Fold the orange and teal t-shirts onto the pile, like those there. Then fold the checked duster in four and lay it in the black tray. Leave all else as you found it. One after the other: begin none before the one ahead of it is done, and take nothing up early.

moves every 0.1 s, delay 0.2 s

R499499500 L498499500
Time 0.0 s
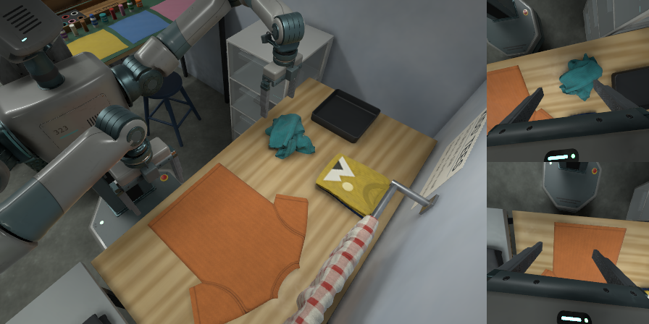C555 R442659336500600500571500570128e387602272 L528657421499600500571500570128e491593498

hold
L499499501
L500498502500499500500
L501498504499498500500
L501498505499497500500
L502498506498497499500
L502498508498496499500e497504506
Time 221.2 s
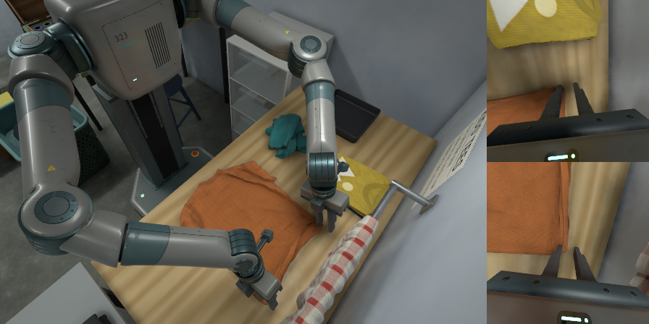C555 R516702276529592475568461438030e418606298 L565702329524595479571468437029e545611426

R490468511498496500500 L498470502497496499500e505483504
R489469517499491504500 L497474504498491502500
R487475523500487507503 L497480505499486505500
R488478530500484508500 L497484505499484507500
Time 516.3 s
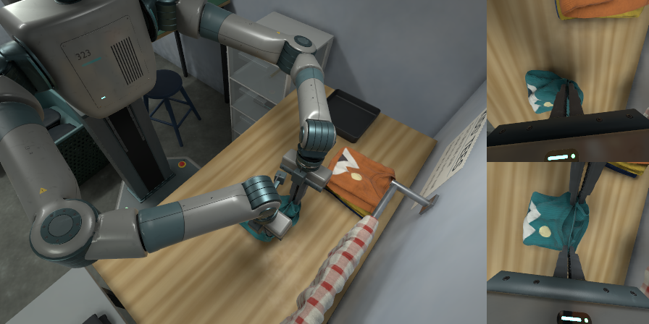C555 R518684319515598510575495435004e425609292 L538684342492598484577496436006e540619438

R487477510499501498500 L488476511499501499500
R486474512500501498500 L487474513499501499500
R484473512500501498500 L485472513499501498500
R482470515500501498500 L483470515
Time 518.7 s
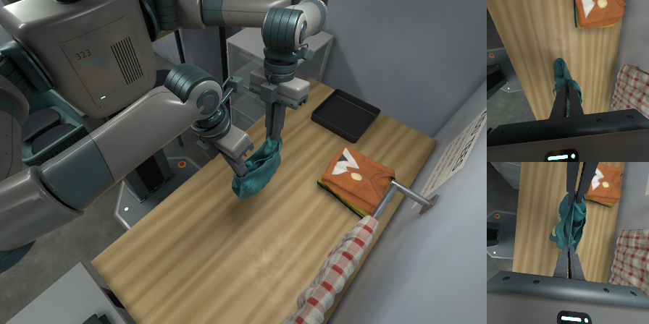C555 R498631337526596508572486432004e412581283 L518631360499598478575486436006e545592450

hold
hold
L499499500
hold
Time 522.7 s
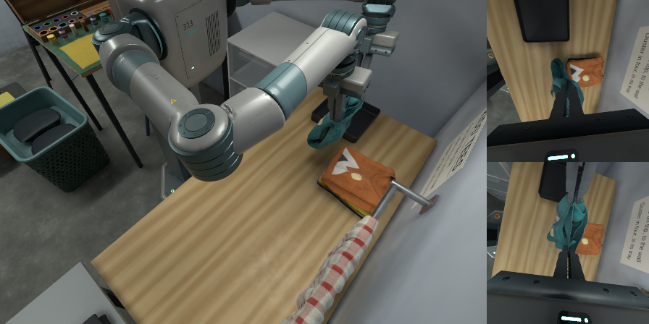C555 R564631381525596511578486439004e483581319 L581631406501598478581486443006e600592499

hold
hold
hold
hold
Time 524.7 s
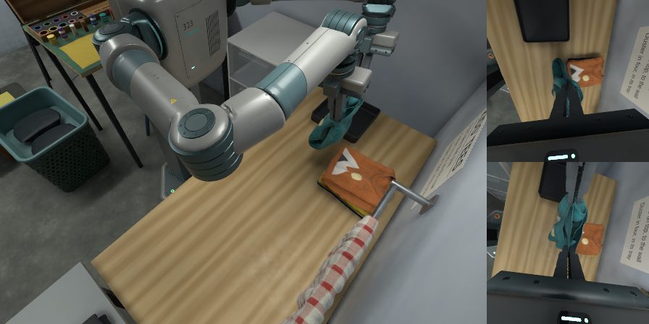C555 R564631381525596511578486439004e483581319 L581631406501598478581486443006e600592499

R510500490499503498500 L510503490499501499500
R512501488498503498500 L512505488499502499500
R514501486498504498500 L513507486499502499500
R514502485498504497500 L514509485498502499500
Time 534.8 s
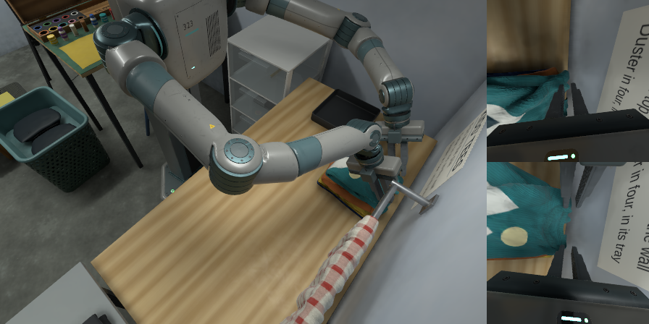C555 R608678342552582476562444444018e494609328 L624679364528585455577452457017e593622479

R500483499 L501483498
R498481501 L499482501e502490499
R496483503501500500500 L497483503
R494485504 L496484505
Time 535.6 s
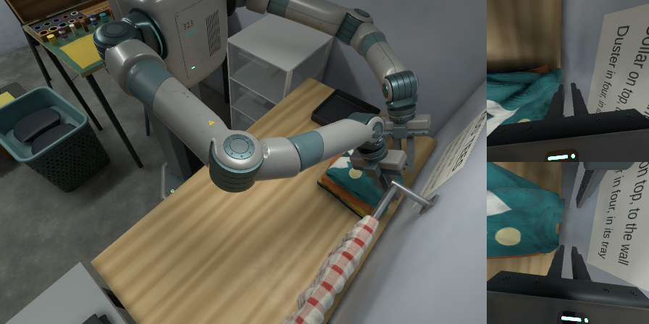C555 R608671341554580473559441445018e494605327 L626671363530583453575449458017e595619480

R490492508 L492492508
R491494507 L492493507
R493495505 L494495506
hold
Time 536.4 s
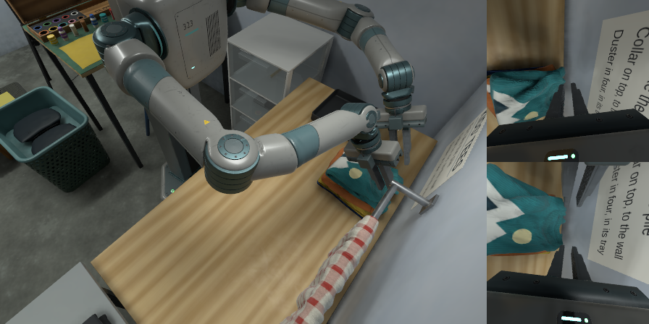C555 R604667345554580473559441444018e492603325 L622667368530583453575449458017e596617484

R475484519501500503500 L480484518503501500500
R471481520501500504505 L478481520503501500503
R468478519501501504500 L477477522503501500500
R467475518502501505504 L477474522504502500504
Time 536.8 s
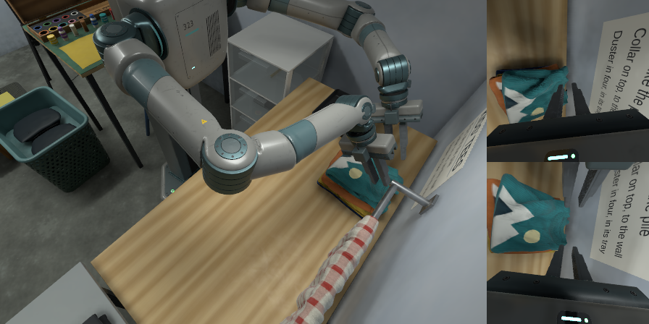C555 R599664350552581474560443444025e491601324 L618664372530584455574450456024e596616486

R465468516501500506500 L476467523505501500500
R463461512501499507505 L477461523506501501505e504473503
R462454506500498508500 L477455522507500501500e504467500
R462450500500498509505 L480450520508499501505
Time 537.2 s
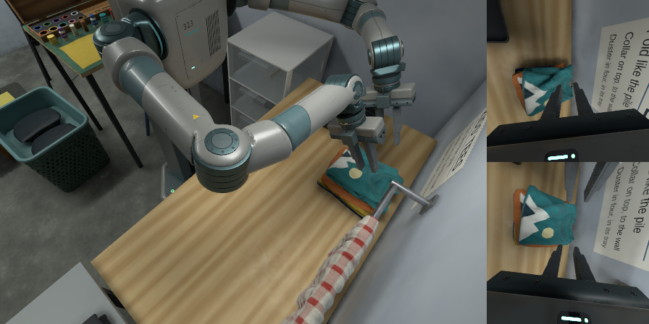C555 R588655356547584475563448443034e488595322 L610655380529586458574452452033e598611491

R466450491500498509500 L483450516508499501500
R471452484501498509503 L486452511508499501503
R475457478501498508500e482471492 L488457506508499500500
R478461475501499507500 L488462502507499500500
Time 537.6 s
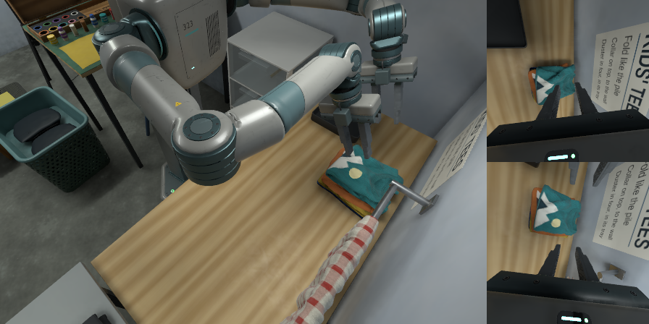C555 R575638356540589476569454444042e483584319 L604638386529590466574457449041e599599491

R481466474501499505500 L489466499506499499500
R484470475501499504504 L490470498505499499504
R488474475500499504500 L491473497505499499500
R490477476500499504500 L492478496504499500500
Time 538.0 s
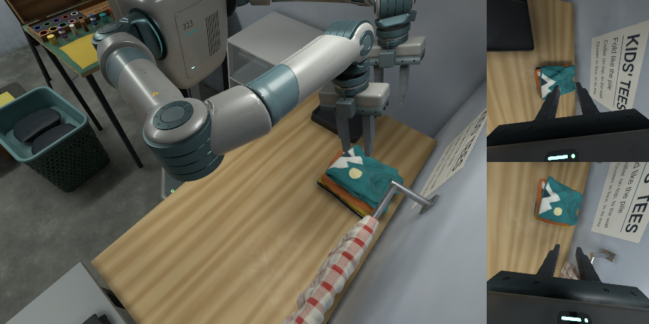C555 R568625347533592478573460445046e476574316 L600625387530592474575461446045e598589485

R494484484 L495485498503500500500
R496492492
hold
hold
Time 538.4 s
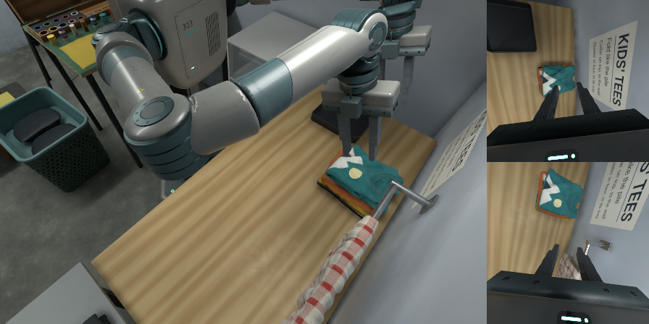C555 R565619340530593479575463446046e472571314 L598619386530593478575463445045e597583479

hold
L499499500
hold
B499497500
B496489498
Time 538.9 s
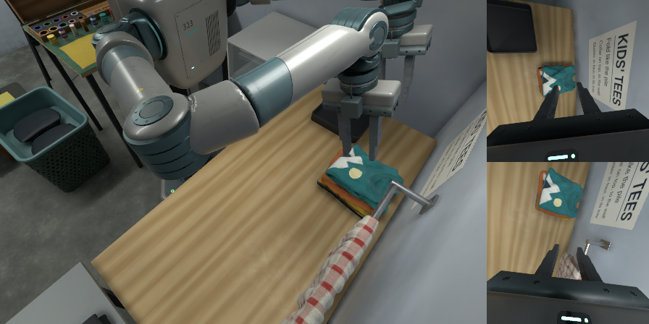C555 R565618339530593479575463446046e472570314 L598618386530593478575463445045e597582479

B492478495
B487466492
R494498496 B483456490
B480447488
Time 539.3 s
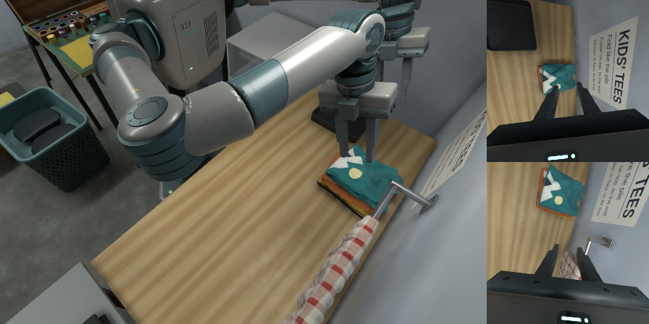C555 R562619337529593478575464445046e467570311 L595619383529593478575463445045e593582475

B478442487
B476439486
B476439486
B477441486
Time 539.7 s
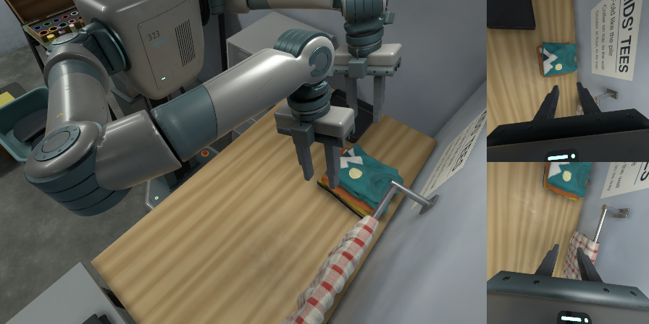C555 R537618320529593477573463443046e442570298 L572618365529593477572463442045e574582458

B479445487
B482451488
B485460491
B489471493
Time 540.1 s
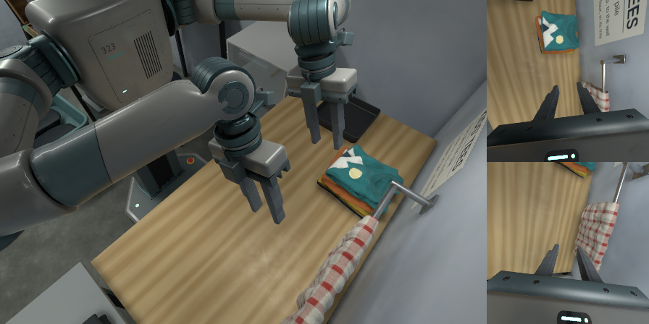C555 R508618302528593476571463440046e413570284 L545618345528593476570463439045e551582439

B493483496
hold
hold
hold
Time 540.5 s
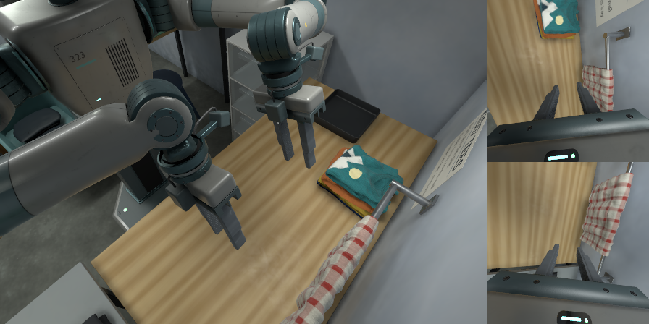C555 R492618292528593476569463438046e398570277 L530618335528593476569463437045e538582429

hold
hold
hold
hold
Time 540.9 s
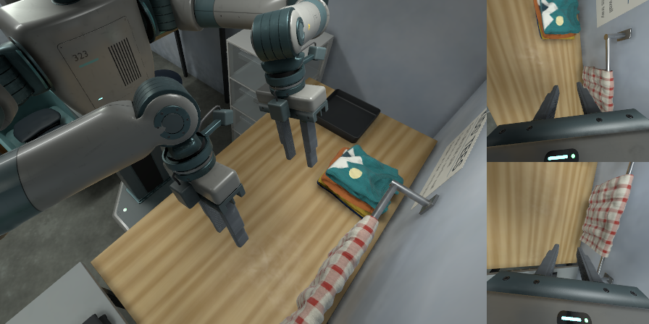C555 R494619293527593476570463438046e397570277 L532619336527593475569463438045e538582429

hold
hold
hold
hold
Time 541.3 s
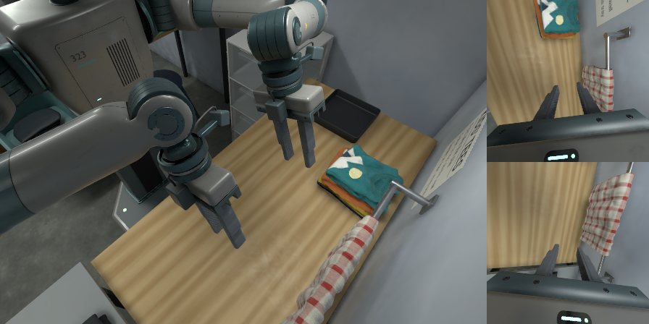C555 R493618293527593476569463438046e397570277 L530618336528593475569463438045e538582429

R503496496499500499500 L504496495
R508493490498500497500 L510493489
R514491485496500496500 L516491483
R516491482496500495500 L519491480
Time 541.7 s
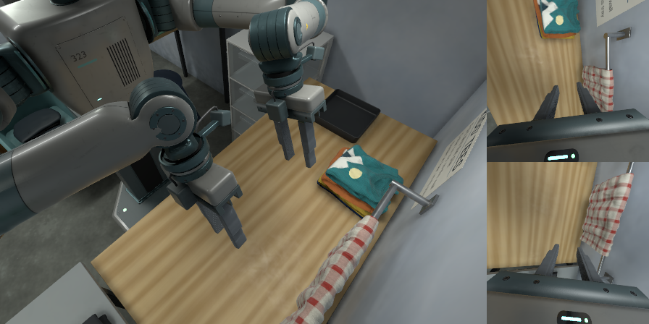C555 R493618293528593475569463438046e397570277 L531618335528593475569463438045e538582428

R519491479495500494500 L522491478
R521492477494500493500 L525491476
R523494474493500492500 L527493472499499499500
R525496473493500492500 L530495469
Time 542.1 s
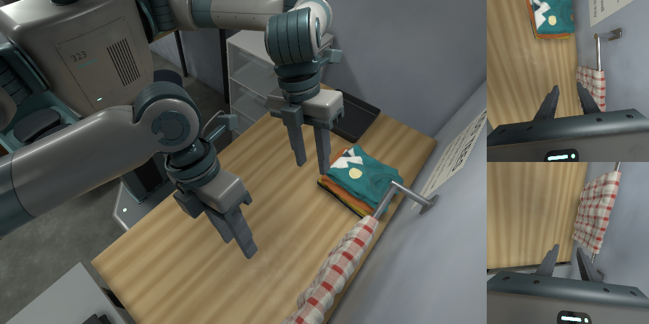C555 R499615287532590471567457440046e398570278 L537616329527593476569464438045e536581424

R526500470493500492500 L533499467
R527504470493500492500 L535502466
R526508471493500492500 L533506468
R524511473494500493500 L529508471
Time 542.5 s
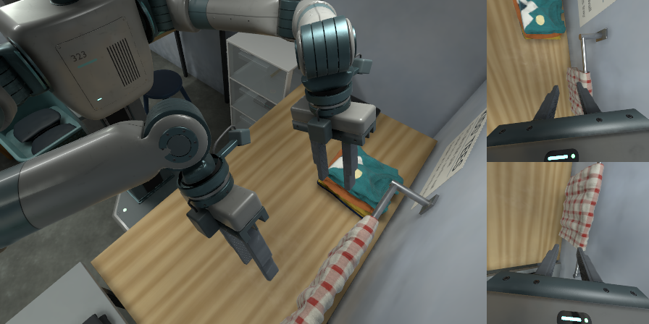C555 R507614277540585465563447444046e400572278 L548614318527593476569463438045e532579415

R520512478495500494500 L522510479
R517514483496500496500 L515512486
R514515487 L510515492
R511516491 L506516495
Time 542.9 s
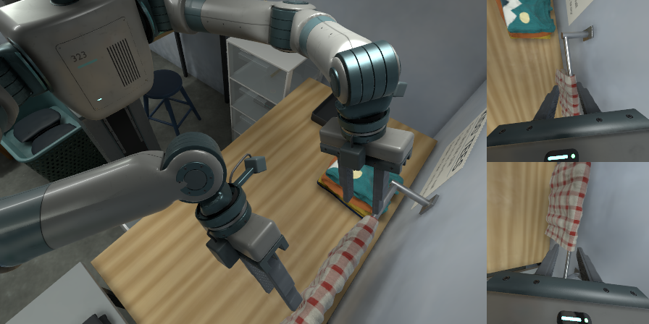C555 R516618267546579459559438448046e402576278 L558617307527593476570463438045e526579405

R507512495500500499500 L503512498
R503506498
L499501501
hold
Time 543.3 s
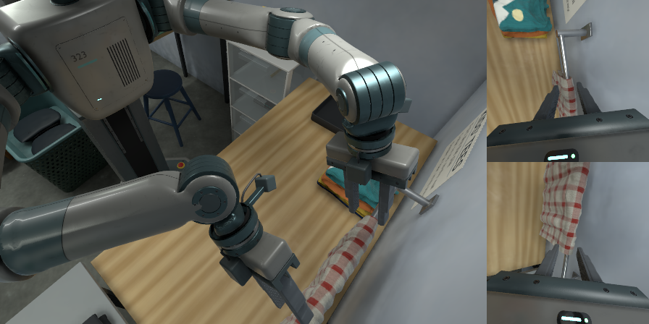C555 R520624263548577457558436449046e404580278 L561622304528593475569463438045e525582402

hold
hold
hold
L499499502
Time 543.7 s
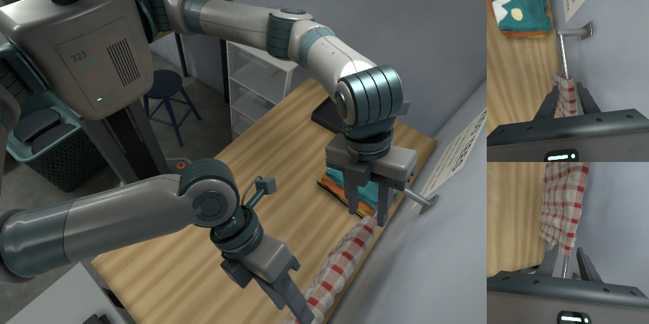C555 R521624262548577457557436449046e404581278 L561623304528593475569462438045e525582402

hold
hold
L499499502
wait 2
R501502500 L500502501
R504505498500500500497 L501506500500500500497
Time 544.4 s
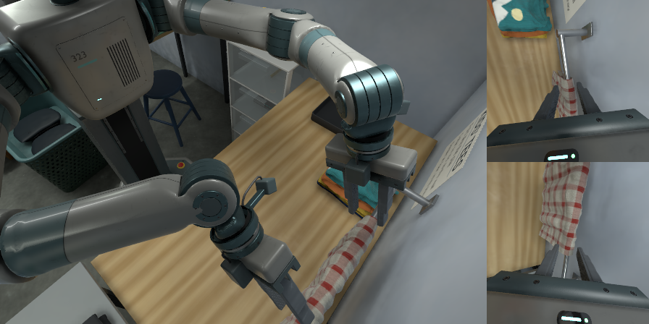C555 R521624262548577457557436449046e404581278 L561623305528593475569462438045e526582403

R506509496 L503511498e496503494
R508511494499500500497 L504514497500501500497
R508512494 L505515497
R508511493500500500497 L504515497500500500497
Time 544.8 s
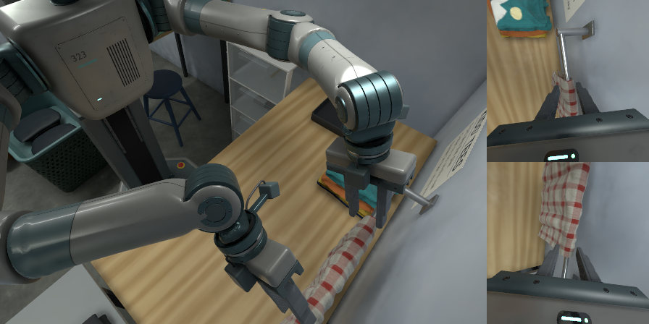C555 R522626261548577458557436449040e405582279 L562626304528593475569463438039e525583402

R507510495 L503514498
R505508496 L502512498
R503505498
hold
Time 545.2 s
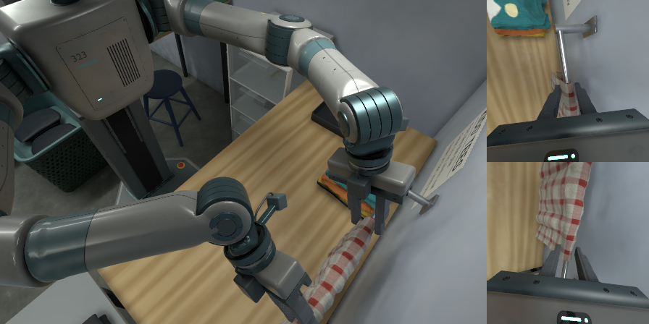C555 R525631259548577458557436449037e408584280 L564631302528593475569463438036e525585401

hold
hold
hold
hold
hold
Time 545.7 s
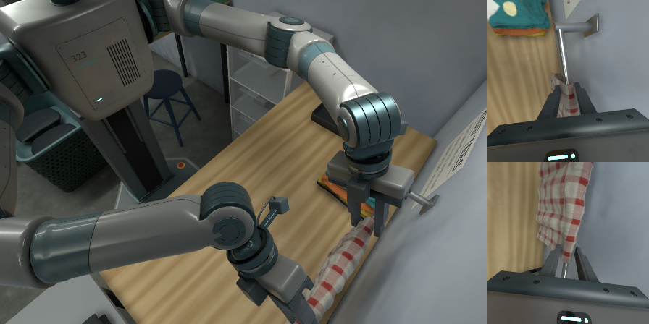C555 R526632258548577458557436449037e408585280 L564632302528593475569463438036e525586401

hold
R499499501499500500496 L499499501500500500496
hold
R500499501500500500496 L499499501500500500496
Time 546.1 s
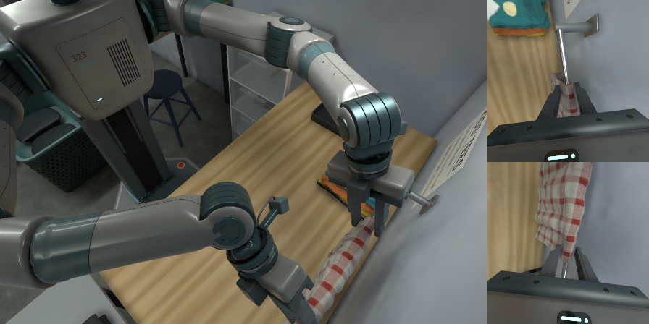C555 R526632258548577458557436449037e408585280 L564632302528593475569463438036e525586401

R500498501
hold
hold
R499499501500500500496 L499499502500500500496
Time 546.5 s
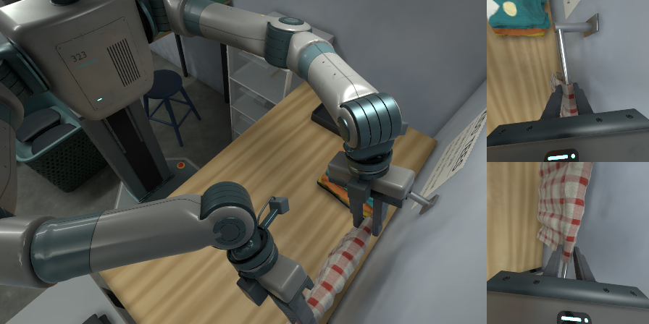C555 R526632258548577457557436449029e409585280 L564632302528593475569463438028e524586400

hold
R499499501500500500496 L499499502500500500496
hold
R499499502500500500496 L498499502500500500496
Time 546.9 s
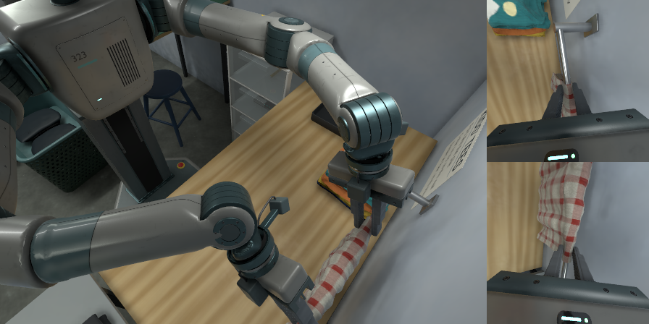C555 R526632258548577457557436449025e409585280 L564632302528593475569463438024e524586400

hold
L498500502500500500496
hold
R499499501500500500496
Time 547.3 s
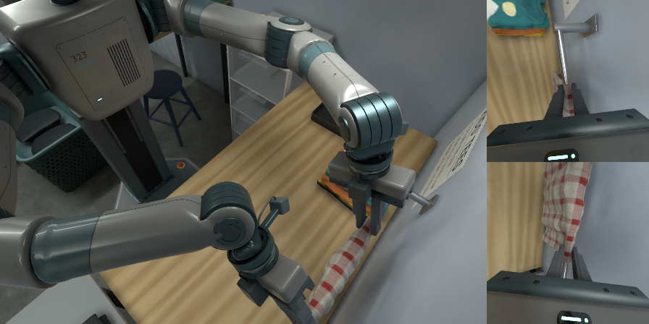C555 R526632258548577457558436449020e409585280 L564632302528593475569462438019e524586400

hold
hold
hold
hold
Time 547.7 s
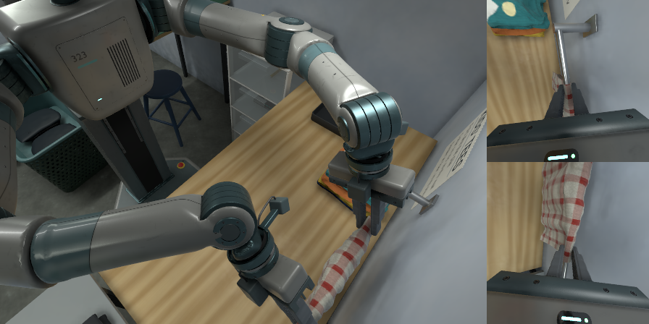C555 R526632258548577457558436449020e409585280 L564632302528593475569462438018e525586401

hold
hold
hold
R498498502 L498498502
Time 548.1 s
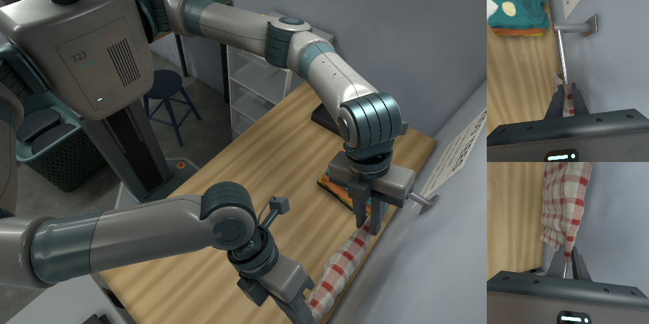C555 R526632258548577457558436449020e409585280 L564632302528593475569462438018e525586401

R498497502 L498497502
R497496503 L497496502
R497495503 L497495503
R496495504 L497494503
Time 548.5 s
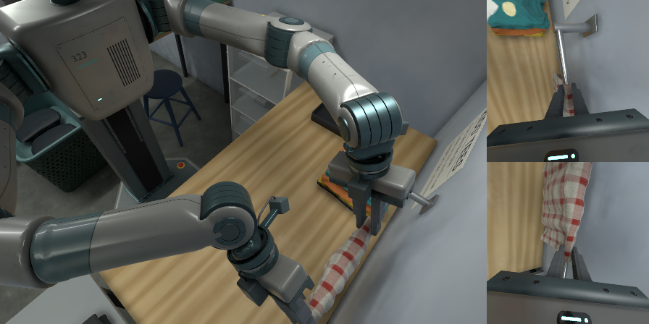C555 R526632258548577457558436449019e408585280 L564632302528593475569462438018e524586400

R496494504500501499506 L497493503
L497493503
R497495504 L497493503
R497494504 L497493503
